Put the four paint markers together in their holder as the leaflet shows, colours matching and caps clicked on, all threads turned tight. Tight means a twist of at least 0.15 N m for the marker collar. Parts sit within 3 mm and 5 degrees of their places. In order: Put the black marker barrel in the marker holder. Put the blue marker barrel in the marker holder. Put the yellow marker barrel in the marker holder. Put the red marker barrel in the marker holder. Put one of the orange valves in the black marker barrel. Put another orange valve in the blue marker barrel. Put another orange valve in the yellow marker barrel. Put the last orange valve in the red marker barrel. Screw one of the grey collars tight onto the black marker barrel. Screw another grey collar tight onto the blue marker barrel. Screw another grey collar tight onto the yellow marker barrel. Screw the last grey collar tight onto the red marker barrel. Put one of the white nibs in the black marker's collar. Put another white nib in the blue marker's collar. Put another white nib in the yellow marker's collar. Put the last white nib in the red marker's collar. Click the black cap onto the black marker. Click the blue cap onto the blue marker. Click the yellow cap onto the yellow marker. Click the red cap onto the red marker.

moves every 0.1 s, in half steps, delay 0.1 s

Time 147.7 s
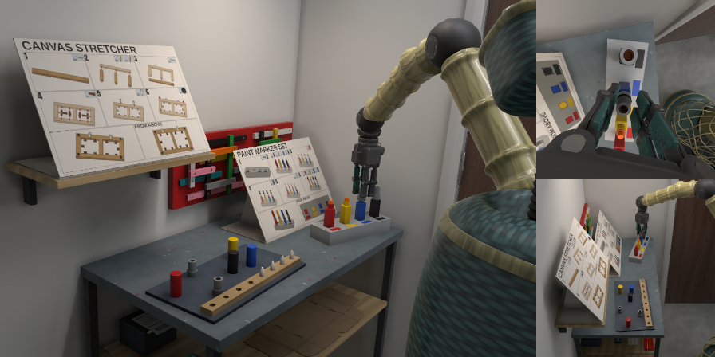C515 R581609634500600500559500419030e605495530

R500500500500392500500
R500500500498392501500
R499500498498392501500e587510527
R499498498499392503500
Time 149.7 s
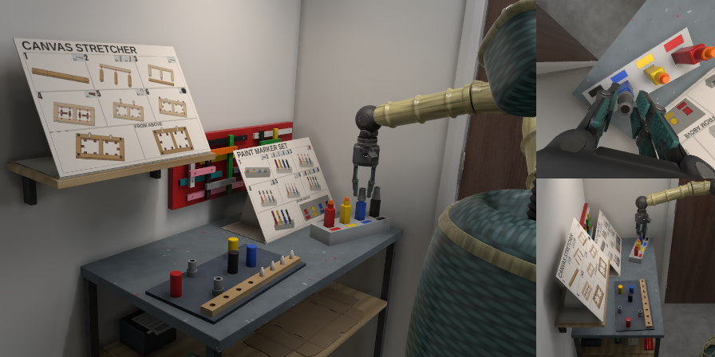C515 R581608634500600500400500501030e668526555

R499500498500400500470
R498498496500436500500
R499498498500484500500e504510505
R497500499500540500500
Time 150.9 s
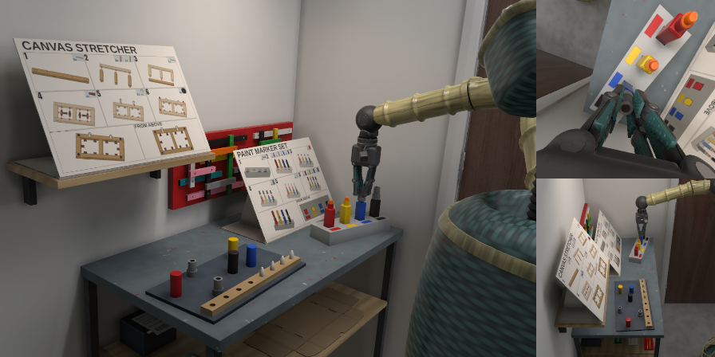C515 R581609634500600500430500572017e660516550

R502498499499604498500
R499498498499604498500e453462480
R499498498499604498500
R501498497499602498500
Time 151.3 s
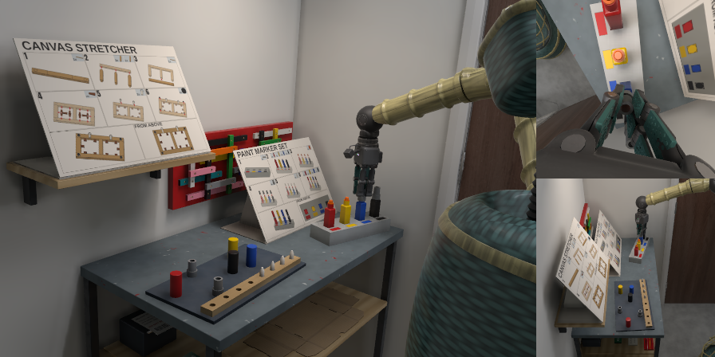C515 R581609634499600500501500600017e650508546

R501498497501602497500
R501498497501604497500e440468475
R499498498499604498500
R500498500499602498500
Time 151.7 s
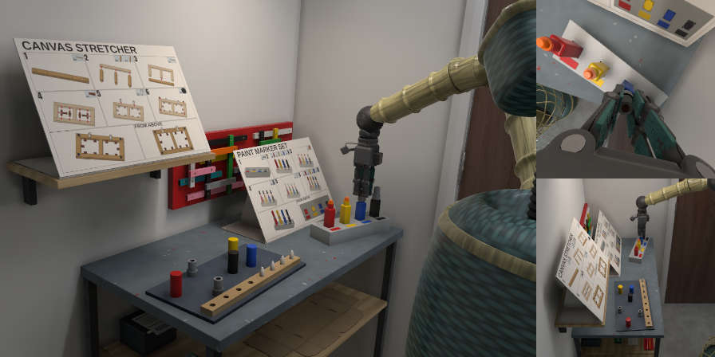C515 R581609634499600500571500570017e638501541

R499498498499602498500
R501498497501604497500
R501496497501604497500e427484476
R502496499501602497500
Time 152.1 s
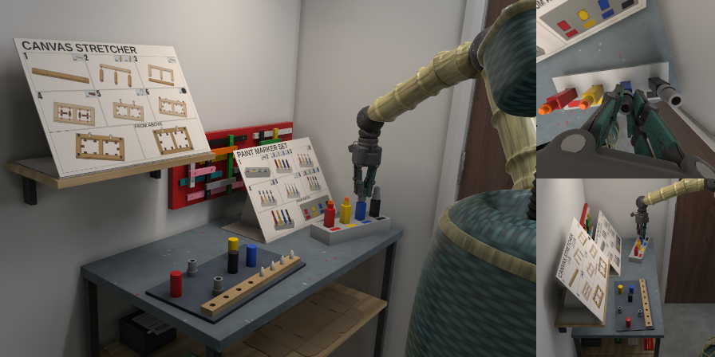C515 R581609634499600500599501510017e626497536

R502498499498602496500
R501498497498604496500
R501498497500604496500
R501498497500602496500e422504478
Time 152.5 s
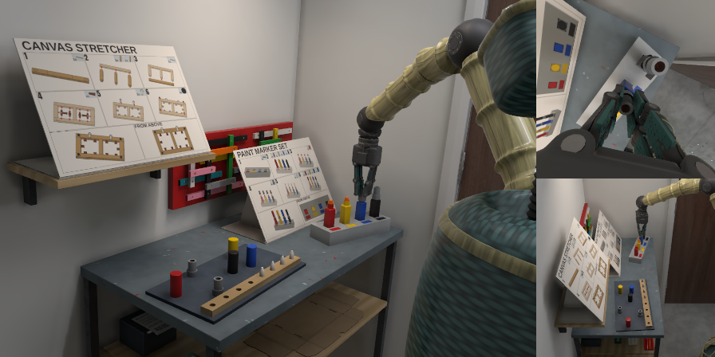C515 R581609634499600500572501430017e606495530

R501496497501602497500
R502498499499604498500
R500498500499596498500
R499498498498560496500
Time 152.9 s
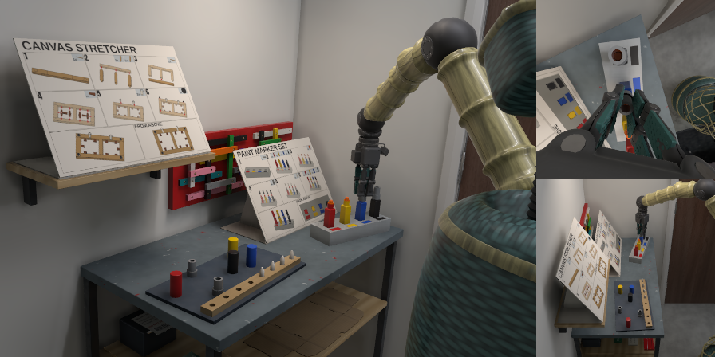C515 R581609634499600500512500401017e595496528

hold
hold
R502498499500500500500
hold
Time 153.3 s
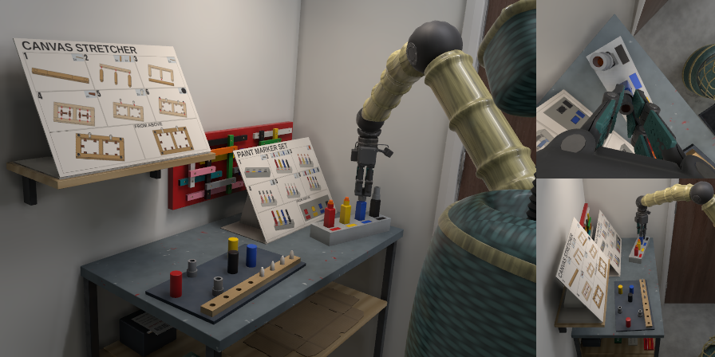C515 R581609634499600500485500401017e589498526

R502498499499496498513
R501498497499484498500
R499500498500466500500
R499500498500434500500
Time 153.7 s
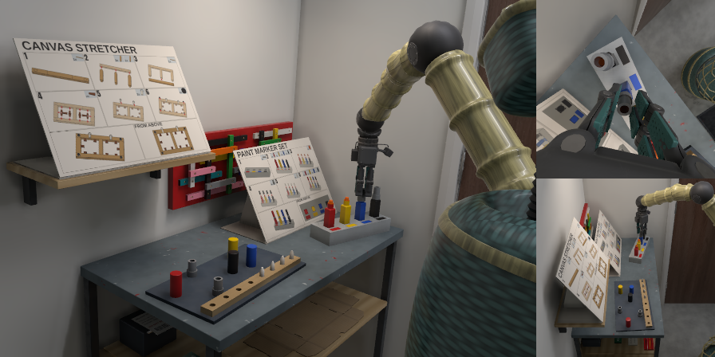C515 R581608634500600500490500401030e589498527

R500500500500406500500
R500498500500394500500
R499500498498392501500e585492524
R497498499498392501500
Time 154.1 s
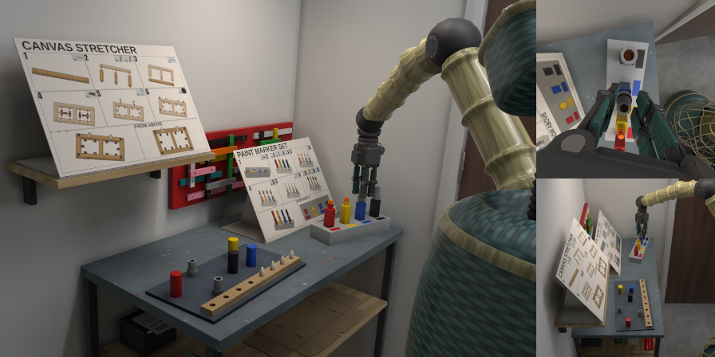C515 R581609634501600500559500419030e606495531

R500500500499392503500
R499500498499392503500
R499500498498392501500
R498498501500392500500
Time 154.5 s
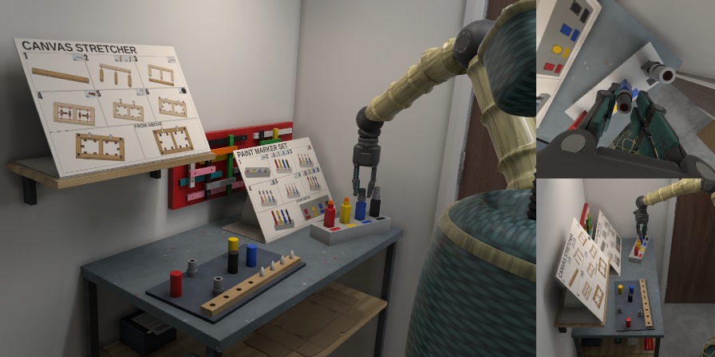C515 R581609634500600500597500477030e619496535

R497498499500392500500
R499500498498392501500e577526529
R499500498498392501500
R500500500499394503500
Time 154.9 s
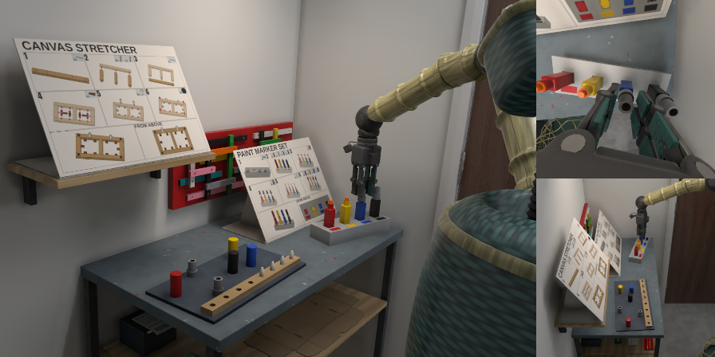C515 R581609634500600500583500555030e635500540

R497498499499394503500
R499498498500392500500
R499500498500392500500e558540526
R499500498498392501500
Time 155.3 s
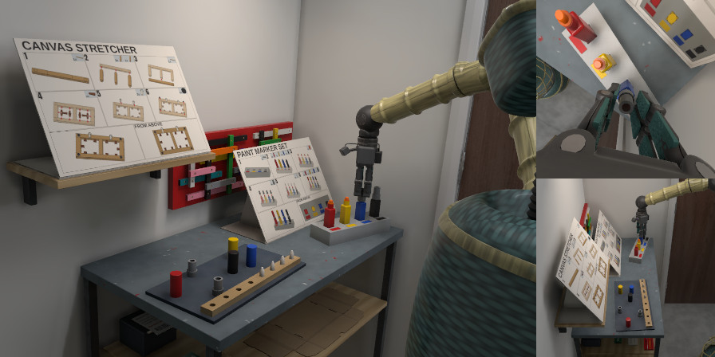C515 R581608634500600500507500600030e652509547

R500500500498392501500
R497500499500392500500
R497500497500392500500
R499498498498392501500e541544520
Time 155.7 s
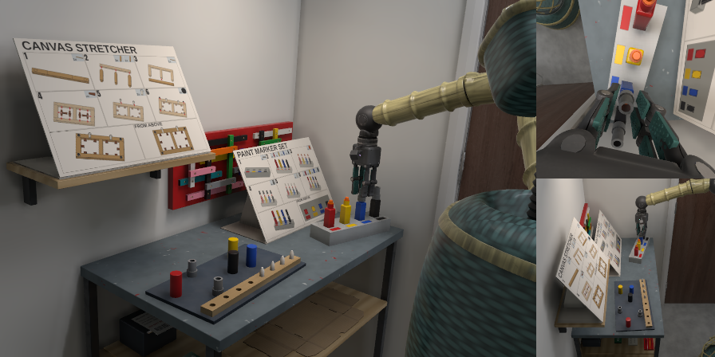C515 R581609634500600500440500580030e659515550

R500500500498392501500
R500500500498392501500
R497498499500392500500
R498498496501392502500e526538517
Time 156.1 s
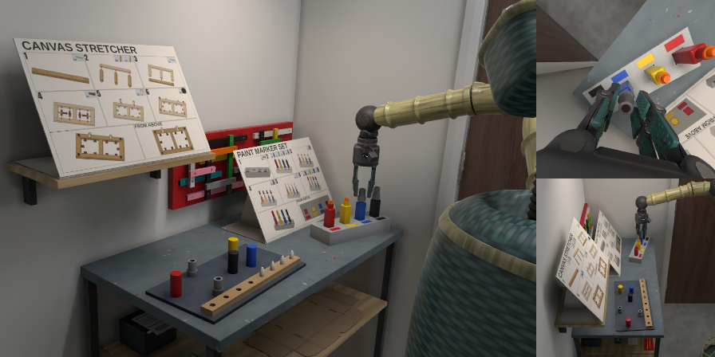C515 R581609634500600500401500512030e666524554

R499500498498400501470
R500500500498436501500
R497500499500484500500
R498498496500540500500
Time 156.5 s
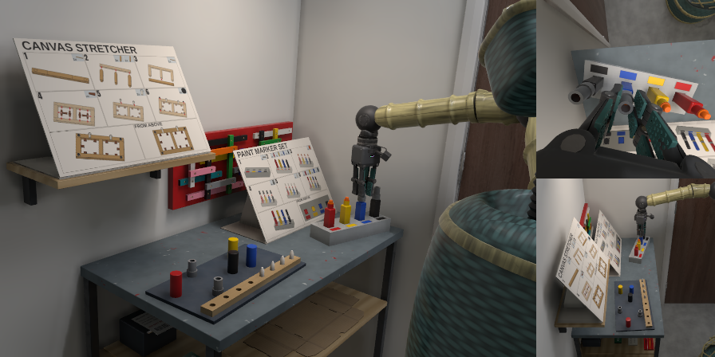C515 R581609634500600500416500446018e670530556

R499498498500582500500e487478490
R499498498500600500500
R499498498502604499500
R499498498502604499500e477466486
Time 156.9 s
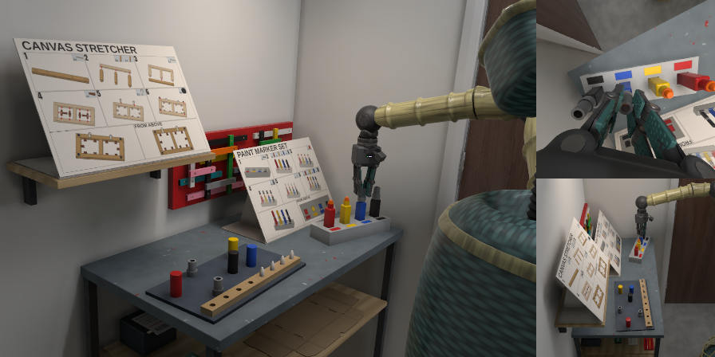C515 R581609634500600500400500503017e666524554

R499498498502602499500
R499498498500602500500
R499498498500604500500
R499498498501604497500e462464481
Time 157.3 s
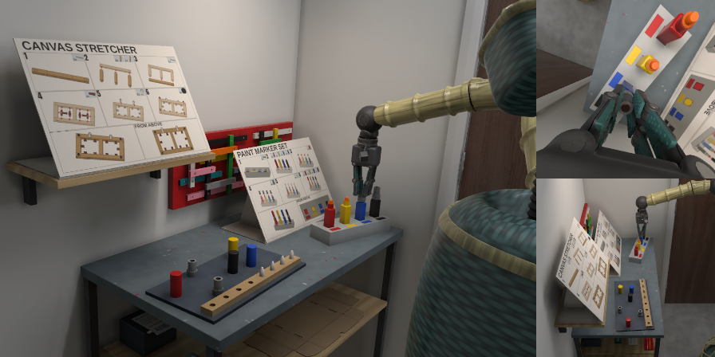C515 R581609634499600500431500572017e660516550

R501498497501604497500
R502498499499604498500
R501498497499602498500
R499498498499602498500
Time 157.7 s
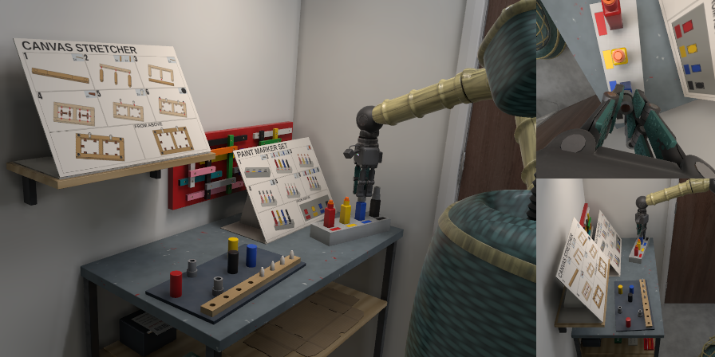C515 R581609634499600500501500600017e651508546

R501498497501604497500e445466477
R501498497499604498500
R501496497499602498500
R501496497498602496500
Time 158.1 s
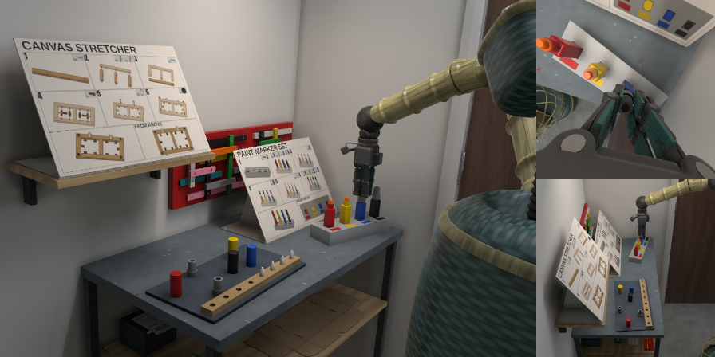C515 R581609634499600500564501577017e643503542

R499496498500604496500
R501496497500604496500e427480476
R501496497498602496500
R502498499499602498500
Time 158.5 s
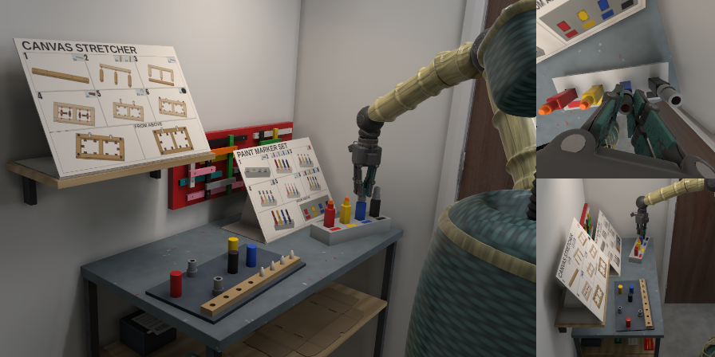C515 R581609634499600500599501510017e628497537

R501498497498604496500
R501498497500604496500
R501498497500602496500
R501498497499602498500
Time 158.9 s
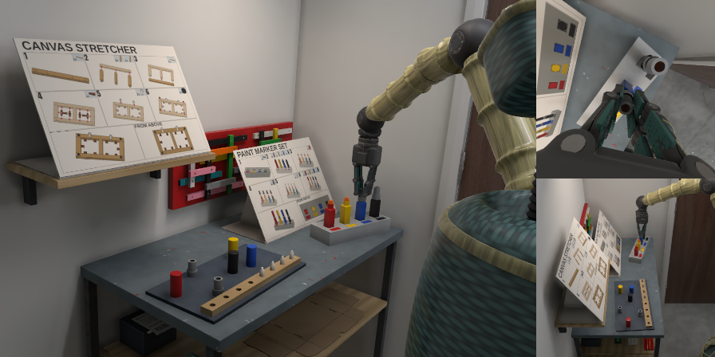C515 R581609634499600500572501430017e607495531

R501498497499604498500e425508481
R501498497498604496500
R501498497498596496500
R499498498500560496500
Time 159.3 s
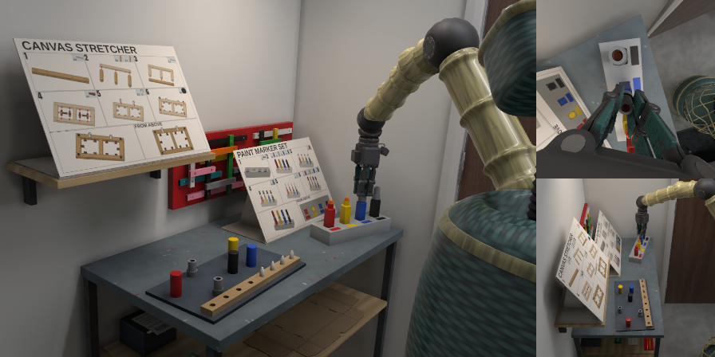C515 R581609634499600500512500401017e596496528

hold
R502498499499502498500
hold
hold
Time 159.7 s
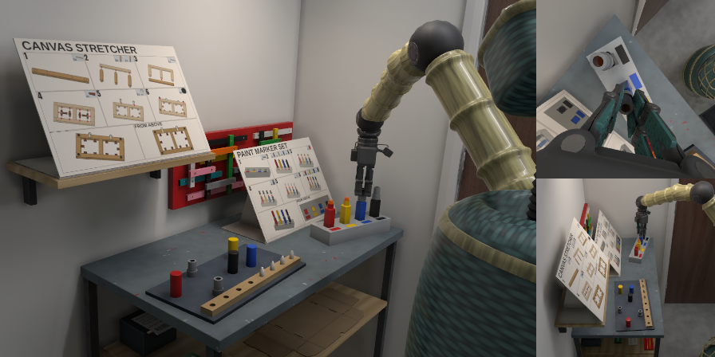C515 R581609634499600500485500401017e590498527

R501500497499484498513
R501500497500464500500
R502500499500434500500
R500498500500406500500
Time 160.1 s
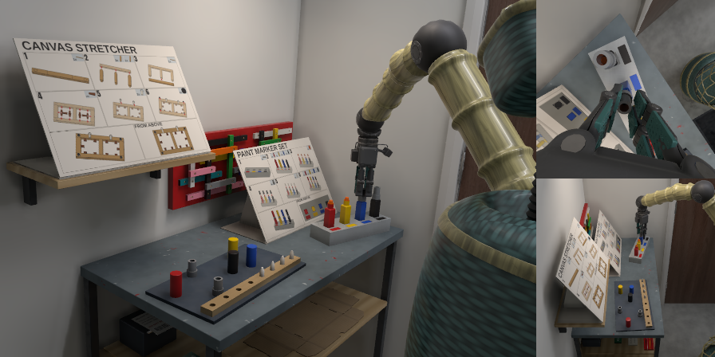C515 R581609634499600500504500400030e595497528

R499498498500392500500
R499498498500392500500e583492522
R499500498498392501500
R498500501498392501500
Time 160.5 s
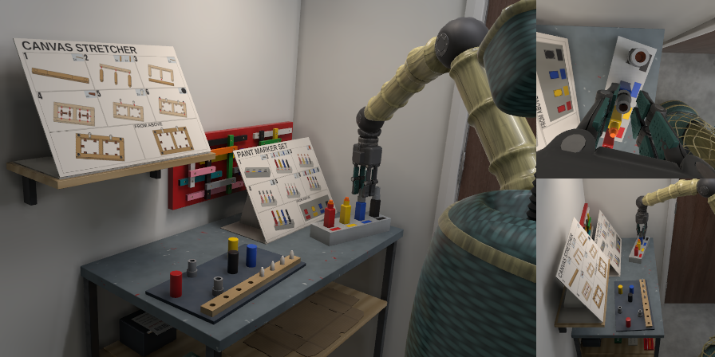C515 R581609634500600500574500433030e612495532

R498500501500392500500
R499498498500392500500
R499498498498392501500
R499500498498392501500e581524529
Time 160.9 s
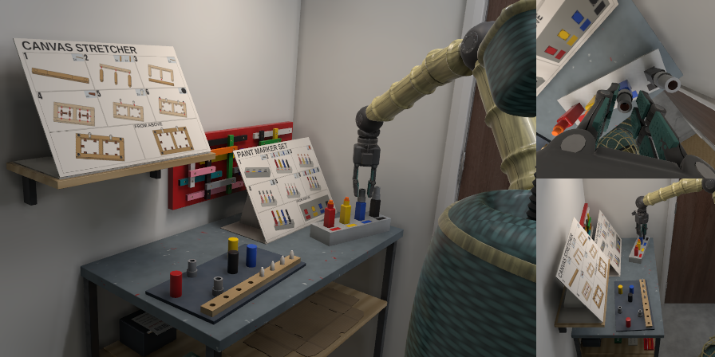C515 R581609634500600500600500498030e624496536

R497502499498392501500
R499500498498392501500
R499498498499392503500
R499498498499392503500
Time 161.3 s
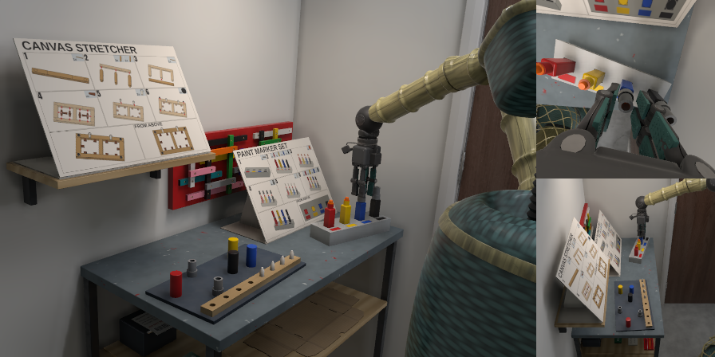C515 R581609634500600500563500578030e643504543

R500500500500392500500
R498500501500392500500e556540527
R497500499498392501500
R499500498498392501500
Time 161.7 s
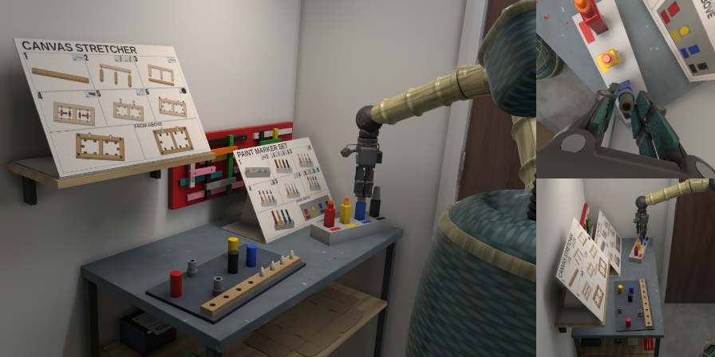C515 R581609634500600500486500599030e655512548

R499500498500392500500
R497498499500392500500e541542520
R499498498498392501500
R500500500498392501500
